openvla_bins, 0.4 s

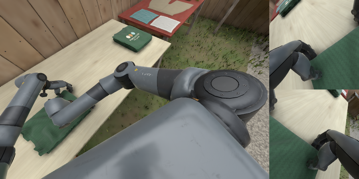R -327 126 647, -11 62 78, 54 -62 56, 46, tips 17 15 123, 26 78 125, 6 78 125, -15 79 121. L -495 26 700, -11 62 78, -55 61 -56, 47, tips 17 -15 124, 26 -79 124, 6 -78 125, -15 -78 121. Base. Camera 1449, 0 -49 -87

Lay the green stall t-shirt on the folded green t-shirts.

128 129 130 128 128 128 124 128 128 128 128 128 128 128 128 128 128 128 128 128 130 132 128 128 128 124 128 128 128 128 128 128 128 128 128 128 128 128 128 128 128
